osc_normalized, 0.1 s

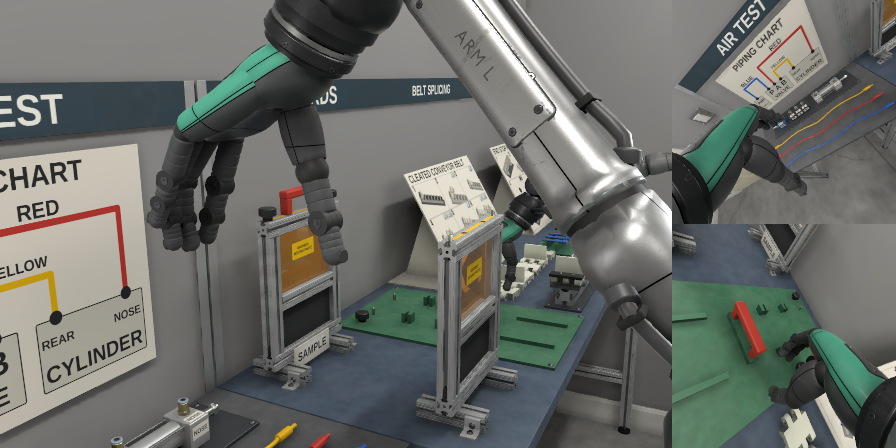R 496 -429 52, 0 0 -100, 79 61 0, 49, tips 15 15 124, 24 78 125, 6 78 125, -10 40 66, -21 40 59. L 380 459 359, 0 0 -100, -100 0 0, 96, tips 15 12 123, 21 -106 124, 4 -106 125, -13 -107 122, -28 -104 102. Base. Camera 105 806 465, 51 -83 -21, -85 -52 -2

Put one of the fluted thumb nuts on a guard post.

[0.049, -0.011, 0.019, 0.000, 0.000, 0.000, -0.02, 0.000, 0.000, 0.000, 0.000, 0.000, 0.000, 0.000, 0.000, 0.000, 0.000, 0.000, 0.000, 0.000, 0.000, 0.000, 0.000, 0.000, 0.000, 0.000, 0.000, 0.000, -1.00, 0.000, 0.000, 0.000, 0.000, 0.000, 0.000, 0.000, 0.000, 0.000, 0.000, 0.000, 0.000, 0.000, 0.000, 0.000, 0.000, 0.000, 0.000]
